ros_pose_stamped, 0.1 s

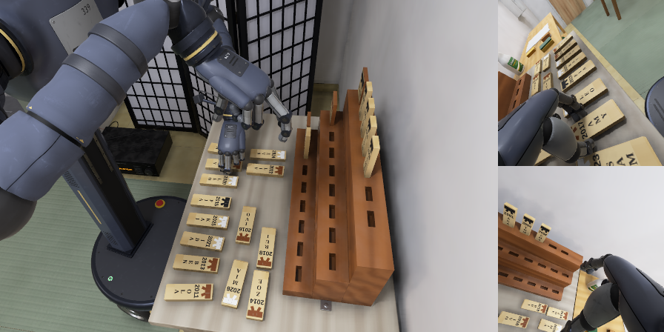R 540 -102 1205, 0 -1 -100, 100 0 0, 96, tips 15 -12 123, 24 105 124, 6 106 125, -10 40 67, -21 39 59. L 372 107 817, 0 -1 -100, -24 97 -1, 36, tips 15 -21 124, 24 -72 126, 6 -72 125, -10 -40 66, -22 -39 60. Base. Camera 708 -489 1585, -27 60 -76, 93 36 -5
right_pose: {position: {x: 0.5405, y: -0.1025, z: 1.2051}, orientation: {x: 0.707, y: 0.707, z: -0.003, w: 0.001}}
right_gripper: {position: 0.0960}
right_thumb: {thumb_x: 0.0150, thumb_y: -0.0123, thumb_z: 0.1230}
right_index: {index_x: 0.0237, index_y: 0.1054, index_z: 0.1243}
right_middle: {middle_x: 0.0061, middle_y: 0.1063, middle_z: 0.1253}
right_ring: {ring_x: -0.0102, ring_y: 0.0403, ring_z: 0.0667}
right_little: {little_x: -0.0211, little_y: 0.0388, little_z: 0.0594}
left_pose: {position: {x: 0.3718, y: 0.1070, z: 0.8167}, orientation: {x: 0.119, y: -0.993, z: 0.007, w: 0.003}}
left_gripper: {position: 0.0356}
left_thumb: {thumb_x: 0.0150, thumb_y: -0.0212, thumb_z: 0.1243}
left_index: {index_x: 0.0238, index_y: -0.0718, index_z: 0.1256}
left_middle: {middle_x: 0.0061, middle_y: -0.0718, middle_z: 0.1253}
left_ring: {ring_x: -0.0099, ring_y: -0.0401, ring_z: 0.0659}
left_little: {little_x: -0.0215, little_y: -0.0388, little_z: 0.0597}
base: {forward: 0.0000, left: 0.0000, turn_left: 0.000}

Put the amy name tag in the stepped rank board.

right_pose: {position: {x: 0.5404, y: -0.1022, z: 1.2052}, orientation: {x: 0.707, y: 0.707, z: -0.002, w: 0.000}}
right_thumb: {thumb_x: 0.0149, thumb_y: -0.0120, thumb_z: 0.1231}
right_index: {index_x: 0.0238, index_y: 0.1054, index_z: 0.1243}
right_middle: {middle_x: 0.0054, middle_y: 0.1063, middle_z: 0.1253}
right_ring: {ring_x: -0.0102, ring_y: 0.0404, ring_z: 0.0662}
right_little: {little_x: -0.0208, little_y: 0.0388, little_z: 0.0594}
left_pose: {position: {x: 0.3720, y: 0.1073, z: 0.8141}, orientation: {x: 0.120, y: -0.993, z: 0.007, w: 0.002}}
left_gripper: {position: 0.0187}
left_thumb: {thumb_x: 0.0155, thumb_y: -0.0273, thumb_z: 0.1234}
left_index: {index_x: 0.0234, index_y: -0.0670, index_z: 0.1251}
left_middle: {middle_x: 0.0061, middle_y: -0.0680, middle_z: 0.1248}
left_ring: {ring_x: -0.0099, ring_y: -0.0397, ring_z: 0.0652}
left_little: {little_x: -0.0215, little_y: -0.0388, little_z: 0.0587}
base: {forward: 0.0000, left: -0.0001, turn_left: 0.000}
